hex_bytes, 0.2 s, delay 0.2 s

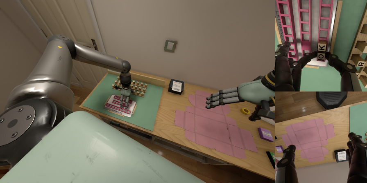R 367 332 163, 0 100 0, -88 0 47, 126, tips 0 -75 145, 23 74 147, 0 74 147, -23 74 147. L -84 651 414, -2 100 -7, 34 7 94, 15, tips 0 18 145, 23 -80 144, 0 -15 147, -23 -80 144. Base. Head 28 53. Camera 708, 0 80 60, 100 0 0

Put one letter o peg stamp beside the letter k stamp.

8008008008008008000008008008008008008008008008008008008007F980280A800800800D118008308018008008008007D4800800800800800800800800800
